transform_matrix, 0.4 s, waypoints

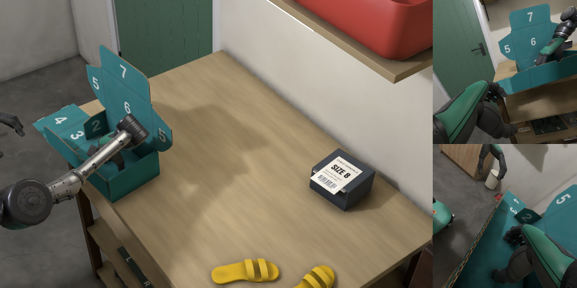R 566 -44 818, 0 -2 -100, -6 100 -2, 69, tips 15 5 124, 21 89 125, 4 88 125, -13 89 122, -28 91 109. L 365 183 838, 41 -37 -83, -91 -21 -36, 64, tips 15 -8 125, 21 -86 125, 4 -87 125, -13 -87 122, -28 -89 109. Base. Camera 142 -1145 1978, 41 60 -68, 83 -56 0
right matrix: -0.998 -0.064 -0.001 0.566 -0.064 0.998 -0.016 -0.044 0.002 -0.015 -1.000 0.818; gripper: 0.069; thumb: 0.015 0.005 0.124; index: 0.021 0.089 0.125; middle: 0.004 0.088 0.125; ring: -0.013 0.089 0.122; little: -0.028 0.091 0.109
left matrix: 0.039 -0.909 0.415 0.365 -0.907 -0.207 -0.367 0.183 0.420 -0.362 -0.832 0.838; gripper: 0.064; thumb: 0.015 -0.008 0.125; index: 0.021 -0.086 0.125; middle: 0.004 -0.087 0.125; ring: -0.013 -0.087 0.122; little: -0.028 -0.089 0.109
base: 0.000 0.000 0.000

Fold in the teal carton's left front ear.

right matrix: -0.998 -0.064 -0.002 0.566 -0.064 0.998 -0.018 -0.044 0.003 -0.018 -1.000 0.817; middle: 0.004 0.089 0.126
left matrix: 0.055 -0.898 0.437 0.371 -0.914 -0.221 -0.339 0.144 0.401 -0.381 -0.833 0.829; index: 0.021 -0.086 0.126
